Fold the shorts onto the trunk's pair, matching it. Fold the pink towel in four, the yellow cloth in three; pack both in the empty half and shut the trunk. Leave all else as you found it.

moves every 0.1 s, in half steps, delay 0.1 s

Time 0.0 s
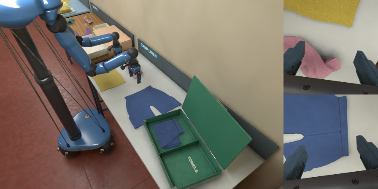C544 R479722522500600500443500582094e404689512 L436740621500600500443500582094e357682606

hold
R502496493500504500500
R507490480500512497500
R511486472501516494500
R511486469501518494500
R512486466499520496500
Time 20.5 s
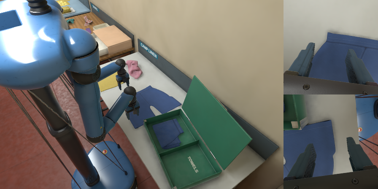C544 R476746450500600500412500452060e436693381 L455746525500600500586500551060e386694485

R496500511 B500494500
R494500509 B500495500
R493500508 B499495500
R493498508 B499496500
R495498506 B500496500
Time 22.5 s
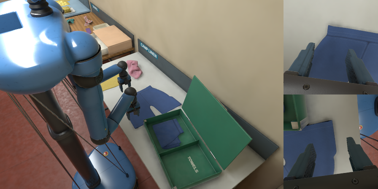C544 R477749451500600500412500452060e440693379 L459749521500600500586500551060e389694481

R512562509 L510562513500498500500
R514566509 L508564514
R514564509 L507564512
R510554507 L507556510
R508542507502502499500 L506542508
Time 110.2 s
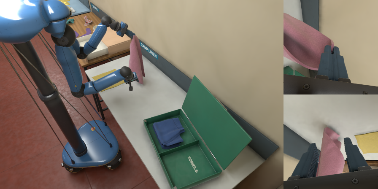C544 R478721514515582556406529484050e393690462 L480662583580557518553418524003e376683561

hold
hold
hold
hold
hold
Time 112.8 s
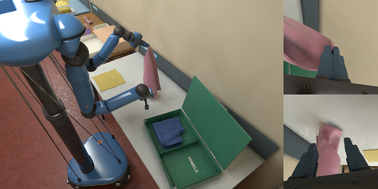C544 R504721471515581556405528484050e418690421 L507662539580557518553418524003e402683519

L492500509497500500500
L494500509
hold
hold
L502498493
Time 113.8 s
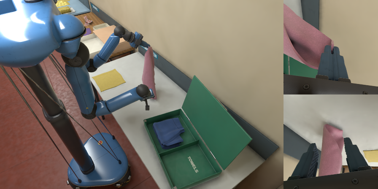C544 R504721470515582556406529484050e420690419 L508662539580557517553419524003e403683518

R498500501503502500500 L503498500496496501500
R500502500504504502500 L508496501490490503500
R501504502506504501500 L510494503488488504500
R500504503506502501500 L508494504488490504500
R498504504506504501500 L508496504488490504500
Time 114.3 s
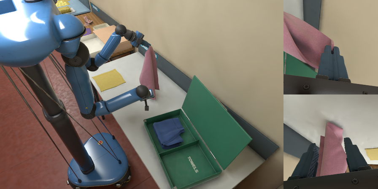C544 R504722471516580558405528487050e419690419 L509661540578560519552422533003e406682518

R496504505506504501500 L506494505487488502500
R496504505507504502500 L508494504485488504500
R499502506507504502500 L508494504485488504500
R500504503507504502500 L510494503485486504500
R500504503507504502500 L510496503485486504500
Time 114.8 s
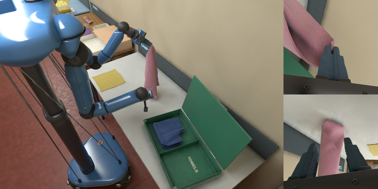C544 R504723473517577562404527492050e417690418 L511660541574565519550429549003e412678519

R499504506507506502500 L511494504484486505500
R498504507508506501500 L509494506484484505500
R496504505508506501500 L509494506482484506500
R498504504507506502500 L511492504481484504500
R499504506508506501500 L512494503481482504500
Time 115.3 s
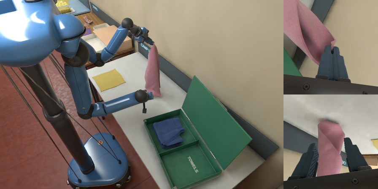C544 R503724474519572566403526499050e415690418 L514659543568571518545440567003e418674521

R499506506510506503500 L512494503480482507500
R499506506510506503500 L512494503479480506500
R498506507510506503500 L511494504479480506500
R498506507510508503500 L510494503478480507500
R496506505510508503500 L511494502476480505500
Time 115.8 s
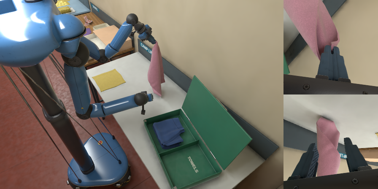C544 R503726476522566572403523509050e412690418 L518657544559579515532460586003e427667523

R498506507511506502500 L511494502476480505500
R499506506511506502500 L511494502478478507500
R499506506510508503500 L514494502479476506500
R498506507510508503500 L512496503482474506500
R498506507512508503500 L510496503485474506500
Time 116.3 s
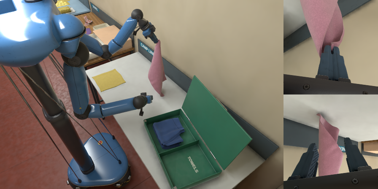C544 R503728478525559576403519517050e410689417 L522656544552585511514480597003e433660525

R498506507512508503500 L511494502486474505500
R499504506510508503500 L511494502486472505500
R499504506510506503500 L510494503486472505500
R498506507511506502500 L508496501488472507500
R498506504510508503500 L508496501488474507500
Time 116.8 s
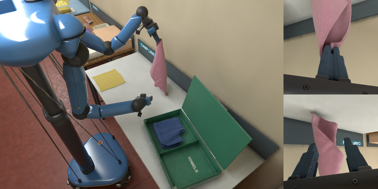C544 R503729479529553580404514525050e408689417 L524655545544589512491491599003e438655525

R498506504510506503500 L508496501488476504500
R498504507508506501500 L508496501488476504500
R499504506508506501500 L508496501489476506500
R498504504510506503500 L508496501489476506500
R498504504508506501500 L507496500488478504500
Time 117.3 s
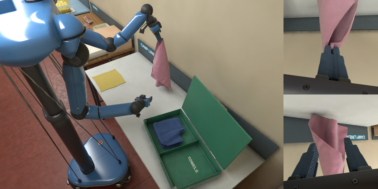C544 R502731481533545583406509533050e406688416 L527654545536593511466502594003e443647526

R498504504507506502500 L506498501488480504500
R498504504507504502500 L506498501491480504500
R499504506508504501500 L504496499491480504500
R500504503507506502500 L506496498492482503500
R500504503506506501500 L504498499492484503500
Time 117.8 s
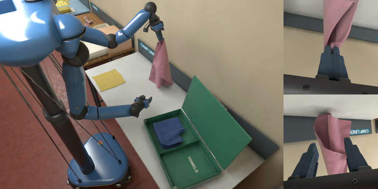C544 R502732482536541584407505537050e405688416 L529654545530595509450508586003e445643527

R498502504506504501500 L504498499492484503500
R497502502506504501500 L504496499492484503500
R498502501507504502500 L504498499492484503500
R500504503507502502500 L504498499492484503500
R500502503506504501500 L504498499492486503500
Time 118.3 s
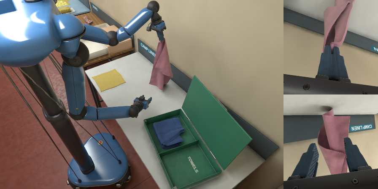C544 R502733483539536585409502541050e405688415 L530654545526596506437512577003e447638527

R500502503 L503500498494488502500
R498502501503502500500 L502498499496492501500
hold
hold
hold
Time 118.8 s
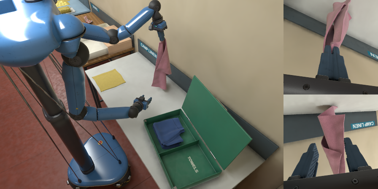C544 R502734483541534585410500543050e405688415 L531654545524597504431514571003e449635528

hold
hold
hold
hold
hold
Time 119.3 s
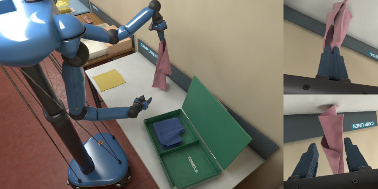C544 R502734483541534585410500543050e405688415 L531654545524597504431514571003e448636528

hold
hold
hold
hold
hold
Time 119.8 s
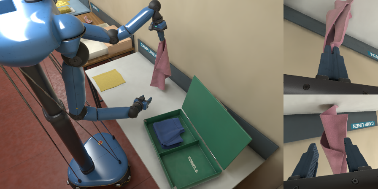C544 R502734483541534585410500543050e405688415 L531654545524597504432514571003e448636528

hold
hold
hold
hold
hold
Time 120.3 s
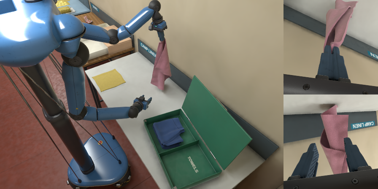C544 R502734483541534585410500543050e405688415 L531654545524597504432514571003e448636528

hold
hold
hold
hold
hold
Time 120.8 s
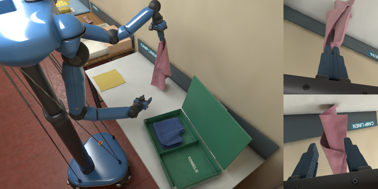C544 R502734483541534585410500543050e405688415 L531654545524597504432514571003e448636528

hold
hold
hold
hold
hold
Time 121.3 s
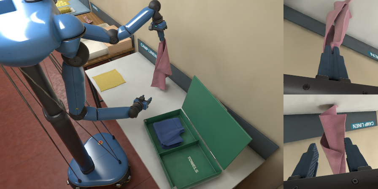C544 R502734483541534585410500543050e405688415 L531654545524597504432514571003e448636528

hold
hold
hold
hold
hold
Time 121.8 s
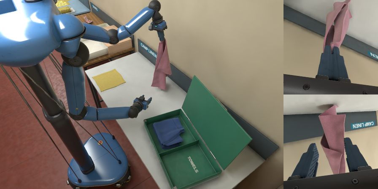C544 R502734483541534585410500543050e405688415 L531654545524597504432514571003e448636528

hold
hold
hold
hold
hold
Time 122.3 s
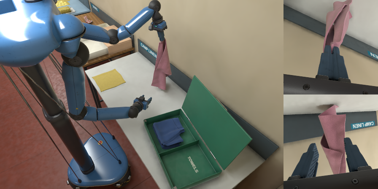C544 R502734483541534585410500543050e405688415 L531654545524597504432514571003e448636528

hold
hold
hold
hold
hold
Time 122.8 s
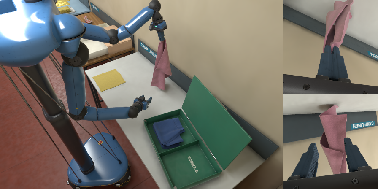C544 R502734483541534585410500543050e405688415 L531654545524597504432514571003e448636528

hold
hold
hold
hold
R500500503 L500494500500496497500
R498500504502500499500 L500488500500494497500
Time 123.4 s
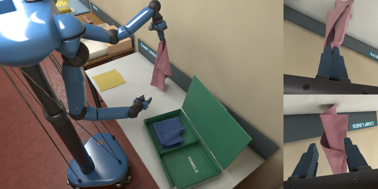C544 R502734483541534585410500543050e405688415 L531654545524597504432514571003e448636528

R496500505504500499500 L500486500498492497500
R498500507506500498500 L500486500496490495500
R498500507505500496500 L500484500496490495500
R496502508503500498500 L501484502496490495500
R496502508506502498500 L501480502498490494500
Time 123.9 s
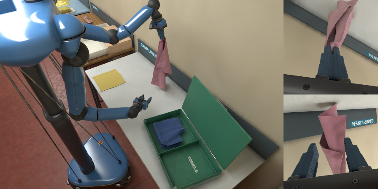C544 R501734485541530586410500543050e405688415 L531650545528596504426519565003e448635528

R497500510508502497500 L501480502498488494500
R494502509505500496500 L502478499495486494500
R496502511505500496500 L500476500495486494500
R496500511508502497500 L501476502497486492500
R496500511508502497500 L501476502497486492500
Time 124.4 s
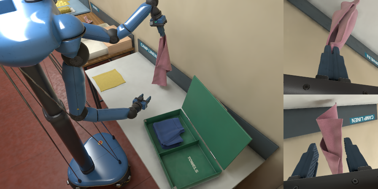C544 R500735488543524587410500544050e406688414 L532644545533594504420525555003e449635529

R496502511508500497500 L501476502497486492500
R497502510508500497500 L501476502495486494500
R497500510506502495500 L503478500495486494500
R496502508505502496500 L501478502497486492500
R498502507506500498500 L501480502498488494500
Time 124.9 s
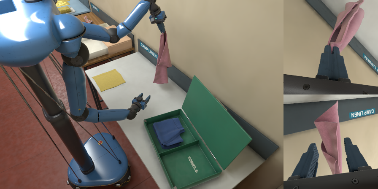C544 R500735491545517588411500545050e407688413 L532639546538592505416532544003e449634529

R498500507506500498500 L501482502498490494500
R498500507 L501484502496490495500
R496502505503500498500 L500486500496492495500
R496500505 L500486500499492496500
R496500505504502499500 L500488500499492496500
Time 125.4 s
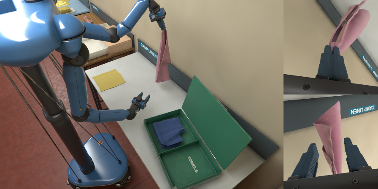C544 R499736492545512588411500546050e409689413 L533634546542590507414537535003e449633529

L500492500
R498500501
hold
hold
L500498500
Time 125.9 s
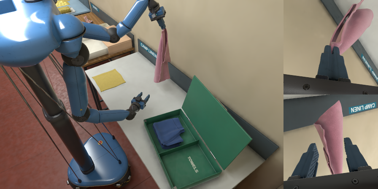C544 R499736493546510588411500546050e409689413 L533633546543590508414539532003e449633529

hold
hold
hold
hold
hold
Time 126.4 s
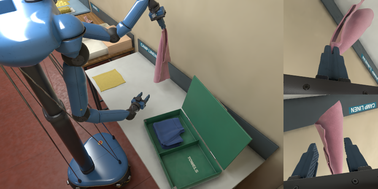C544 R499736493546511588411500546050e409689413 L533633546543590508414539532003e449633529

hold
hold
hold
hold
hold
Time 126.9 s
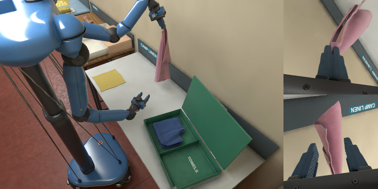C544 R499736493546511588411500546050e409689413 L533633546543590508414539532003e449633529

hold
hold
hold
hold
hold
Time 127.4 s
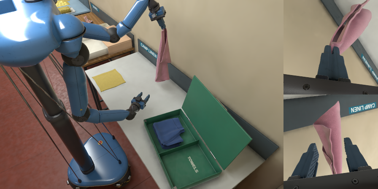C544 R499736493546511588411500546050e409689413 L533633546543590508414539532003e449633529

hold
hold
hold
hold
hold
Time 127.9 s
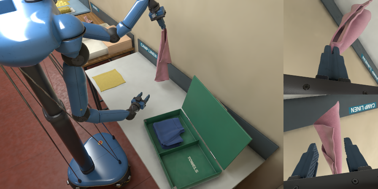C544 R499736493546511588411500546050e409689413 L533633546543590508414539532003e449633529

hold
hold
hold
hold
hold
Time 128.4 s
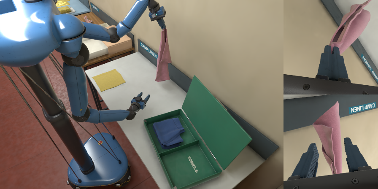C544 R499736493546511588411500546050e409689413 L533633546543590508414539532003e449633529

hold
hold
hold
hold
hold
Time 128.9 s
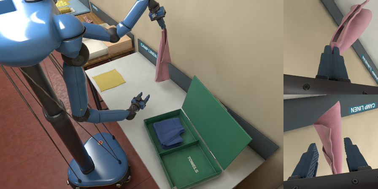C544 R499736493546511588411500546050e409689413 L533633546543590508414539532003e449633529

hold
hold
hold
hold
hold
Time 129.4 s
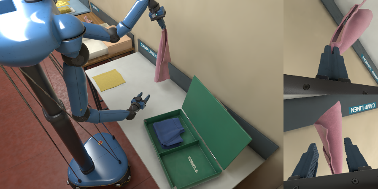C544 R499736493546511588411500546050e409689413 L533633546543590508414539532003e449633529

hold
hold
hold
R504496512
R511494524
R516494531502500499500
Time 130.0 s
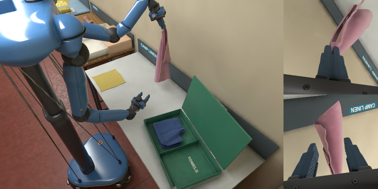C544 R499736494546511588411500546050e410689412 L533633546543590508414539532003e449633529

R518494534502502499500
R518494537
R522494539500502500500
R524494542502502499500
R527492545502502499500
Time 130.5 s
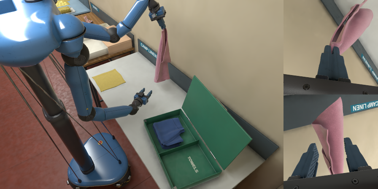C544 R505734505548509588412500548050e419690416 L533633546543590508414539532003e449633529

R531492547502502499500
R535494546
R537496545500502500500
R537496545500504500500
R537498542
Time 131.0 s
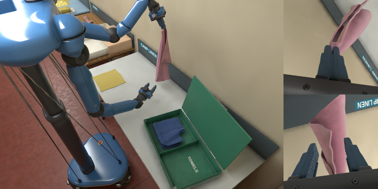C544 R513732517549508587413500549050e429691422 L533633546543590508414539532003e449633529

R537498539502502499500
R534498535
R531500531
R530500527
R528498524
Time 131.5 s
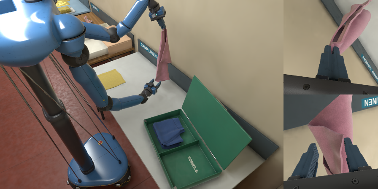C544 R523732527551506586414500551050e440689432 L533633546543590508414539532003e449633529

R526500521
R522500519
R513498510
hold
hold
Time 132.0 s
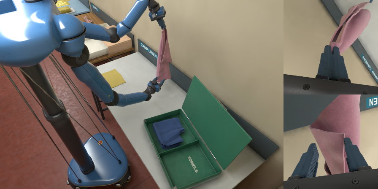C544 R530732533551507586414500551050e448686438 L533633546543590508414539532003e449633529

hold
hold
hold
hold
hold
